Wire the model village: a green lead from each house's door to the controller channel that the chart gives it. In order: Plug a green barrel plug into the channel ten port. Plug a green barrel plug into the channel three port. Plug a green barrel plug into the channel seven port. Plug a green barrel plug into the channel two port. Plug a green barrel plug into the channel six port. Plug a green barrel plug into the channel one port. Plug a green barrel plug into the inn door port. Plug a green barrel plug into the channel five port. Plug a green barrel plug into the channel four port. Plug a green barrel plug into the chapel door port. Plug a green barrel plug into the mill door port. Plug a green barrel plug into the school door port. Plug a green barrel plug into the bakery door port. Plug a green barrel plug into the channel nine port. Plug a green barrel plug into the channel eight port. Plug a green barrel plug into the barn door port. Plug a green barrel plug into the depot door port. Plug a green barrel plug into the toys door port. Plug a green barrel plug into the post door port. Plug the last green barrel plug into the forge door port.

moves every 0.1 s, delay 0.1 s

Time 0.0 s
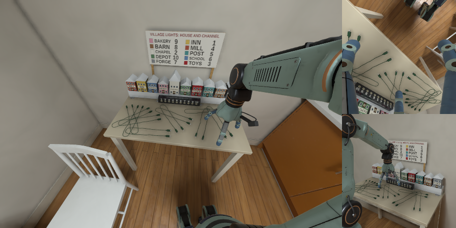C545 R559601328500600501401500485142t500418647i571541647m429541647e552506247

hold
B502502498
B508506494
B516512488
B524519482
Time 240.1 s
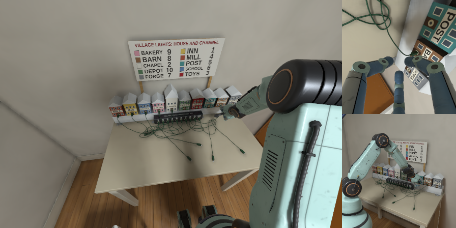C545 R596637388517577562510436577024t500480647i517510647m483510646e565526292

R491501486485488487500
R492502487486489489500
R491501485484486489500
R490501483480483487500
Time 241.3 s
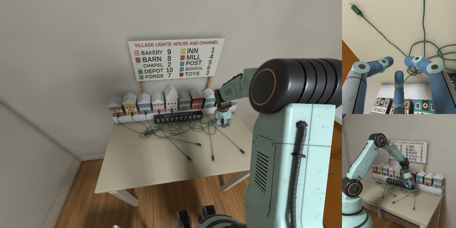C545 R583641364527596500427521565024t500480647i517510647m483510646e558529296

R490507484476479509500
R491508485477480511500
R492508486477481513500
R492509486478482515500
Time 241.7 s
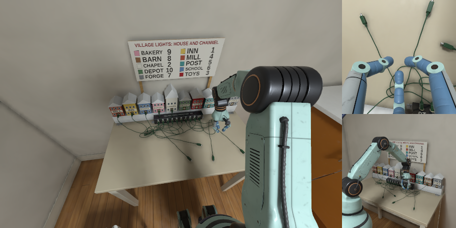C545 R579644356518594473408526530024t500480647i517510647m483510646e559536304

R492510486479482517500
R492510487480483519500
R492511487481484522500
R493512487482486523500
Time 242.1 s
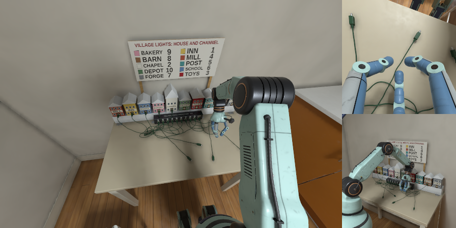C545 R575648350505585447400505498024t500480647i517510647m483510646e562548312

R493513487483487524500
R493514488485489524500
R494516489487491522500
R495518489488494518500
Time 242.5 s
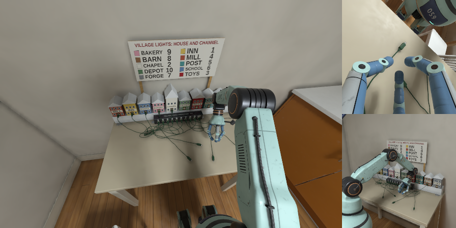C545 R571653343489568428407468483024t500480647i517510647m483510646e566562319

R495519489491496512500
R497517492495498505500
R498511496497500501500
hold
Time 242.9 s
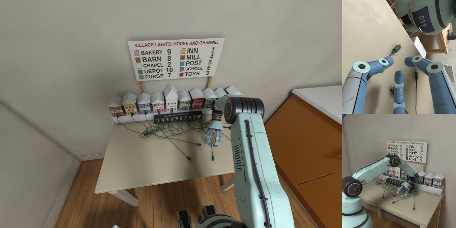C545 R569660339484557420414452483024t500480647i517510647m483510646e567571322

R500501500
hold
R500500499
R500501490
